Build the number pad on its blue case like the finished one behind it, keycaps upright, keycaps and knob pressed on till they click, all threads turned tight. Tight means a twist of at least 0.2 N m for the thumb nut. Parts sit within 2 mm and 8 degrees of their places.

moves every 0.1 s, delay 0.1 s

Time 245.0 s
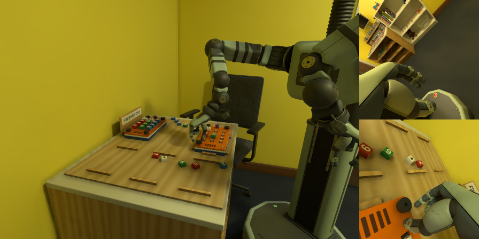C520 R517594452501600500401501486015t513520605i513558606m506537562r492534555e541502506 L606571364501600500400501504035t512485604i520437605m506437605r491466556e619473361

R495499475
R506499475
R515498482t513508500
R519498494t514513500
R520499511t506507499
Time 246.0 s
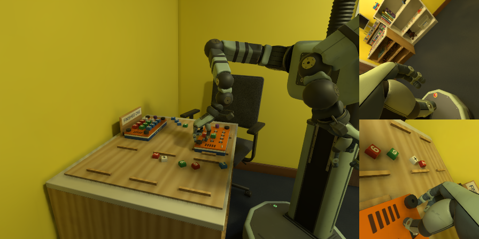C520 R521594453501600500401501486017t514520604i512562606m506537562r492534555e540503505 L606571364501600500400501504035t512485604i520437605m506437605r491466556e619473361

R480500487i500499499
R485500478i500501500
R496499475i500501501
R506498475t505504501i500501501
R515498482t513508501
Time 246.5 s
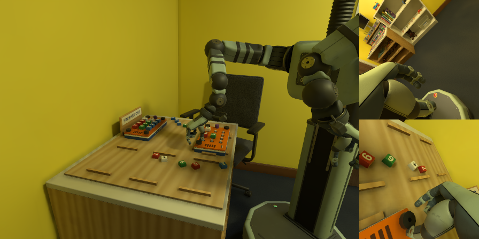C520 R515595447501600501401501485025t501510603i513560605m506537562r492534555e540503501 L606571364501600500400501505035t512485604i520437605m506437605r491466556e619473361

R519498494t515513500
R521499511t507508499
R517499522t500501500e500502516
R507499526t497498500
R497500526
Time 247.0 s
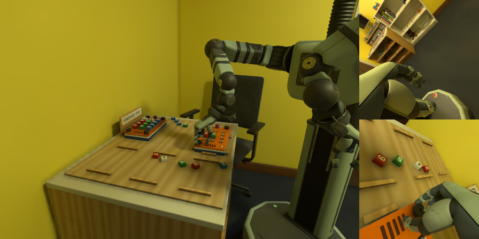C520 R523594447500600499401500486018t515521604i514567606m506537562r492534555e540503499 L606571363501600500400501504035t512485604i520437605m506437605r491466556e619473361

R488501517i499489499
R481499502i500493499
R481500488i500498499
R485500478i500501500
R496500475
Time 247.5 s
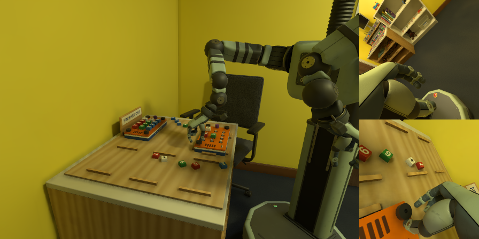C520 R515595451501600500401501486018t510517604i513558605m506537562r492534555e541503505 L606571364501600500400501504035t512485604i520437605m506437605r491466556e619473361

R506499475
R515498482t512509501
R519498494t513514500e500502493
R521499511t505507500e500502506
R517499522t499501500e500501515
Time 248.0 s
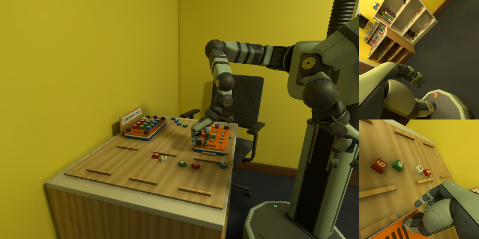C520 R520595443501600500401501486015t515520604i513560605m506537562r492534555e540503496 L606571363501600500400501504035t512485604i520437605m506437605r491466556e619473361

R507499526t497498500
R497500526i499495499
R488500517i499489499
R483500503
R491500489i500499500
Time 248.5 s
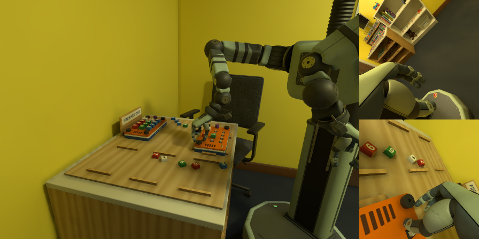C520 R519594453501600500401501486016t513519604i513559605m506537562r492534555e541503507 L606571364501600500400501504035t512485604i520437605m506437605r491466556e619473361

R502500481
R506499486
hold
hold
hold
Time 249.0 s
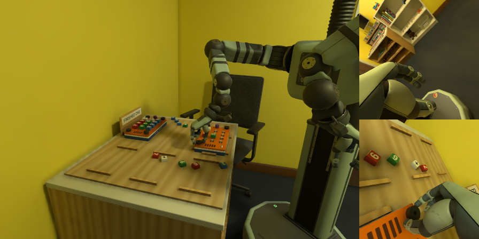C520 R519595448501600500401501486016t512519604i513559605m506537562r492534555e540503501 L606571363501600500400501504035t512485604i520437605m506437605r491466556e619473361

hold
hold
R500500500
hold
R501500501
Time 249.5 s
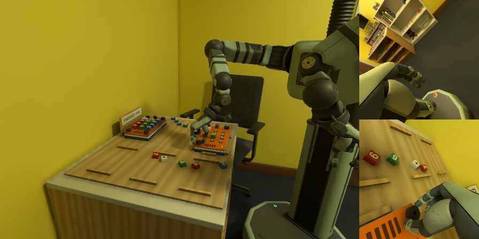C520 R518595448501600500401501486016t512519604i513559605m506537562r492534555e540503501 L606571364501600500400501504035t512485604i520437605m506437605r491466556e619473361

hold
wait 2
R511498502
R520497505
R513497512
R501499518e502502520
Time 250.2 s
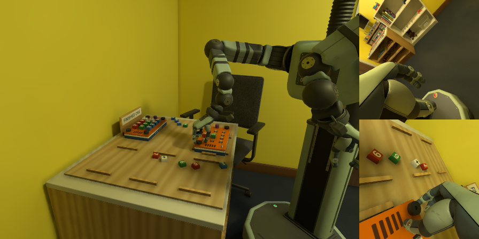C520 R522594449500600500401500486020t512519604i512566606m506537562r492534555e540503501 L606571364501600500400501504035t512485604i520437605m506437605r491466556e619473361

R489499513i501490499e502503519
R480499502e500503506
R480499488500501501500i500499500e498504491
R485500477i500501500e497504479
R496500474
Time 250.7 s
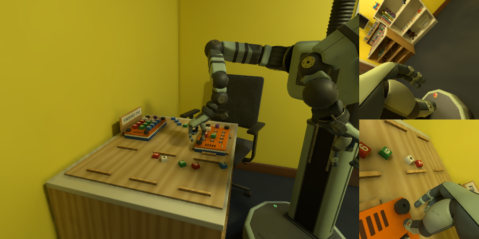C520 R516594452500600500401500486016t512519604i513558605m506537562r492534555e541504506 L606571364501600500400501504035t512485604i520437605m506437605r491466556e619473361

R506499476t505504500i500501500
R516498483t512507501
R520498493t516511501
R520499510
R517499522t501501500
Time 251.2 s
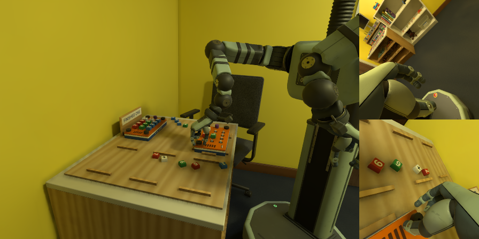C520 R519594444500600500401500486017t513518605i513559605m506537562r492534555e540504496 L606571364501600500400501504035t512485604i520437605m506437605r491466556e619473361

R507499526t498499500
R498501527t497498500
R489500517i499489499
R481499502
R480500488i500498500
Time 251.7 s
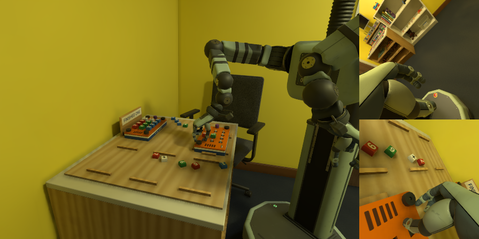C520 R520594454500600500401500487017t513519605i513560605m506537562r492534555e541503506 L606571364501600500400501504035t512485604i520437605m506437605r491466556e619473361

R485500478i500501500e497505482
R496499475i500501500
R506499476t504504500
R515498482t511507500
R520498494t514512500
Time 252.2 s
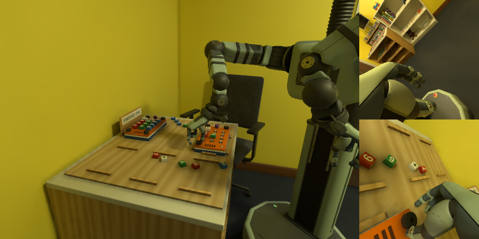C520 R516595446500600501401500486025t503510604i513559605m506537562r492534555e540504499 L606571364501600500400501505035t512485604i520437605m506437605r491466556e619473361

R521500511
R517499522t500501500
R507499526
R498500527t497498500
R489500517i499488499
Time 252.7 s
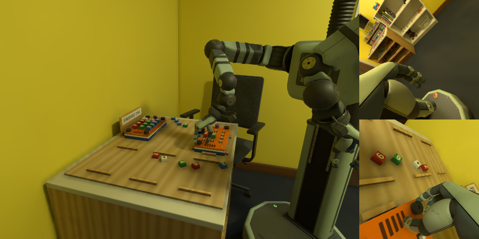C520 R522594449499600500401499486020t514520604i513569606m506537562r492534555e540503501 L606571363501600500400501504035t512485604i520437605m506437605r491466556e619473361

R481499502e501503509
R480500487i500499500e499506495
R485500478e497504481
R496500475
R506498476
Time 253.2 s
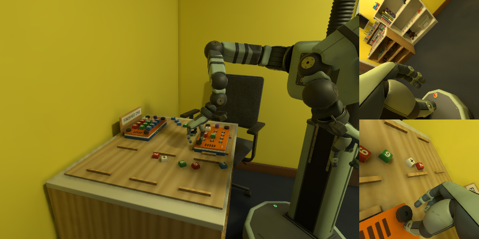C520 R514595450500600501401500487019t508516604i513559605m506537562r492534555e540505504 L606571364501600500400501504035t512485604i520437605m506437605r491466556e619473361

R515498483t512507501
R520499494t514512501
R521500510t506507500
R517499522t500501500
R507499526t498499500
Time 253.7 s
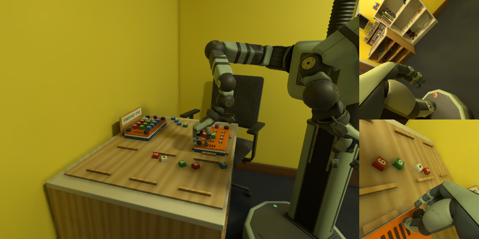C520 R521595445500600500401500486015t515521605i513559605m506537562r492534555e540504497 L606571363501600500400501504035t512485604i520437605m506437605r491466556e619473361

R497500527t498498500
R489500518i499488499
R482499503e501504510
R480499488t499500500i500499500
R485501478
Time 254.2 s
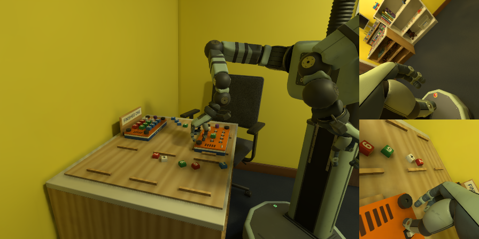C520 R518595454500600500401500487016t513519605i513558605m506537562r492534555e541504507 L606571364500600500400501504035t512485604i520437605m506437605r491466556e619473361

R496500474
R506498475
R515498483t512507500
R520499495t514512500
R521500511t506507499
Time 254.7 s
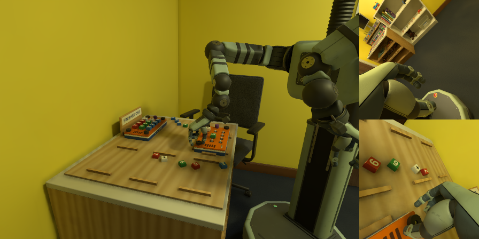C520 R517595444500600500401500486021t510515605i513559605m506537562r492534555e540505497 L606571364501600500400501504035t512485604i520437605m506437605r491466556e619473361

R517499522t500501500
R507498526t497499500
R497500527t497498500e502504528
R489500517i499488498e502505522
R481500503i500493499
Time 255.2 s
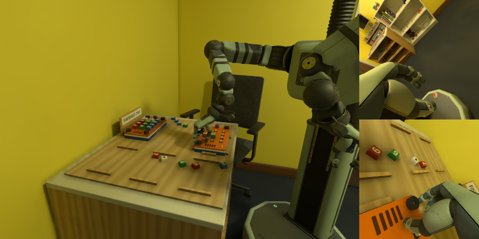C520 R522595452500600500401500487018t513520604i513564606m506537562r492534555e540504505 L606571363501600500400501504035t512485604i520437605m506437605r491466556e619473361

R480499487i500499500
R486500479
R502499486
R516498495t504503500i500501500
R515498499t508504501
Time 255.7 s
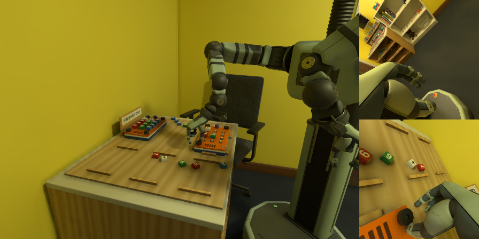C520 R515595449500600501401500486019t506516604i513559605m506537562r492534555e540505503 L606571364501600500400501504035t512485604i520437605m506437605r491466556e619473361

R507497500t507503501
R502494500t502501500
R501490500t499500500
R501486500
R501485501
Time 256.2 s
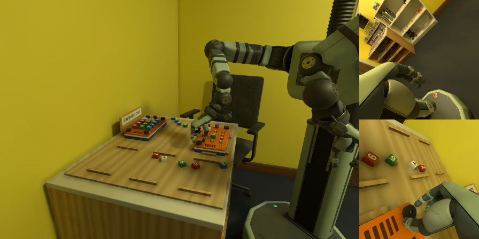C520 R519593448500600500401500487016t514520605i513560605m506537562r492534555e540503502 L606571364501600500400501504035t512485604i520437605m506437605r491466556e619473361

R501490501
hold
R501499500
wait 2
Rt500496500i500504501m499500503
Rt499488502i500514502m499501518
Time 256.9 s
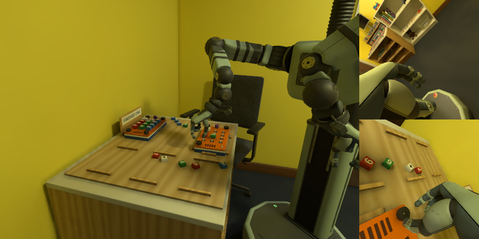C520 R519589449500600500401500487016t513519605i513560605m506537562r492534555e541501503 L606571364501600500400501504035t512485604i520437605m506437605r491466556e619473361

Rt500478501i503521501m498519536
Rt500475498i506521498m499546537
Rt500482497i505516497m501546523
Ri504509498m502535507
Rt500496499
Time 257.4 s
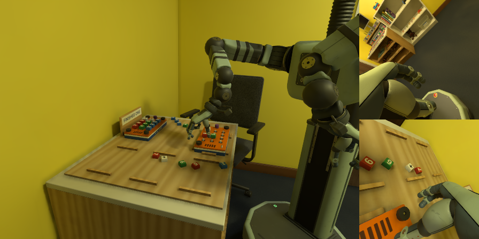C520 R519589449500600500401500487073t513493604i517585605m504574605r492534555e541501503 L606571364501600500400501504035t512485604i520437605m506437605r491466556e619473361

hold
R501499500500497500500t500505501i501499500m500498499
R501499500500487500500t500509501i501495501m500493500
R501500501500476500500t500511501i500492501m500491500
R501500502500467500500t500511500i500490500m500490500e509500541
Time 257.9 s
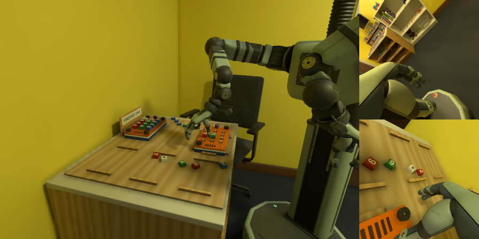C520 R519589448500600500402500478079t513495604i520587605m505585605r492534555e541501506 L606571363501600500400501504035t512485604i520437605m506437605r491466556e619473361

R501500501500461500500t500511500i500490500m500489500
R501499500500457500500t500511500i500490500m500489500
R501500500500455500500t500511500i500490500m500489500
R500500500499455500500t500505500i500489500m500489500
R501500500499456500500t500504500i500490500m500495500
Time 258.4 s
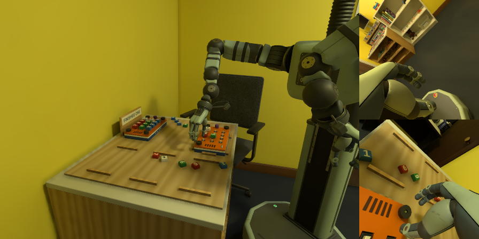C520 R519589448500600501441501419045t513511605i520571605m505569605r492534555e546502525 L606571364501600500400501504035t512485604i520437605m506437605r491466556e619473361

R502500499500457500500t500503500i500495500m500496500
R502500499500457500500t500503500i500497500m500498500e492499480
R502500499500463500500t500500499m500499500
R503501499500471499500t500505499i500496499m500497499
R503504500500483499500t500501500i500499500m500499500
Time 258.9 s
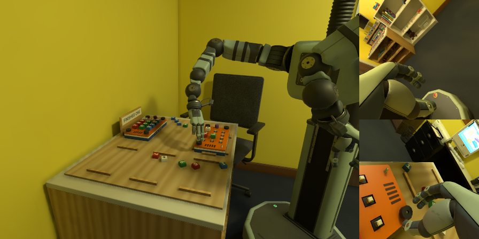C520 R519589448499600500515500401033t513516604i520561605m505561605r492534555e544501520 L606571364501600500400501504035t512485604i520437605m506437605r491466556e619473361

R502507500500494500500t500502500i500499500m500499500
R502508500t500507499i500497500m500497499r500500499
R502508500t500500501i500501500m500501500r500500501
R502507500t500499500m500501500
R501504500r500500501
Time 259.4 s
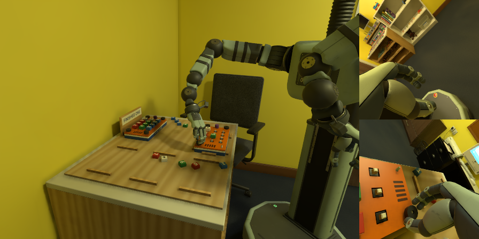C520 R519593448500600500530500405025t513521604i520558605m505559605r492534555e543502516 L606571364501600500400501504035t512485604i520437605m506437605r491466556e619473361

R501502500
R501501500t500499500
hold
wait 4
R502499500
hold
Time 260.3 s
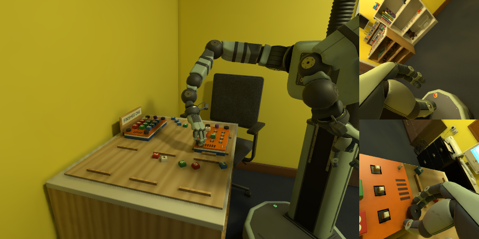C520 R519595448500600500530500405030t512518604i520561605m505560605r492534556e542503515 L606571364501600500400501504035t512485604i520437605m506437605r491466556e619473361

hold
hold
R500498499
R499498498
hold
R501499499
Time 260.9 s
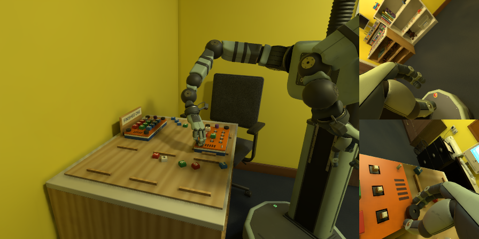C520 R519594448500600500530500405030t512518604i520561605m505560605r492534556e542503515 L606571364501600500400501504035t512485604i520437605m506437605r491466556e619473361

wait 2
Rt500501500i500499500m500499500
Rt500504500i500496500m500496500
hold
Rt500504500i500496500m500496500
Rt500503500i500496500m500496500
Rt500503500i500496500m500496500
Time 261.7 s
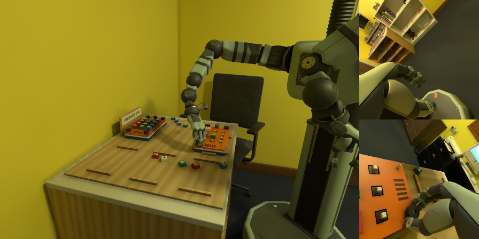C520 R519594448500600500530500405021t513522604i520556605m505556605r492534556e542503515 L606571364501600500400501504035t512485604i520437605m506437605r491466556e619473361

Rt500505499i500498499m500498499
Rt502518494i499492497m500493496r500500498
Rt503529488i498486495m499487494
Rt504532485i498484494m499485493r500500497
R501499500500502500500
R501499499500511500500i497484494m500485493r500500498
R501498499500521500500r500500498
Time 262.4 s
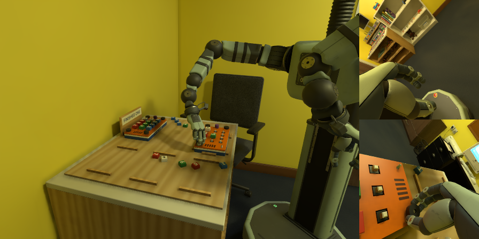C520 R519595448500600500529500404015t513526603i521554605m504554604r492534553e542503515 L606571364501600500400501504035t512485604i520437605m506437605r491466556e619473361

R501498500500526500500m500486494r500500498e505505517
R500498500500527501500
R500498499500526501500i497483494r500500498
R500498499500526501500
R500498499500526500500
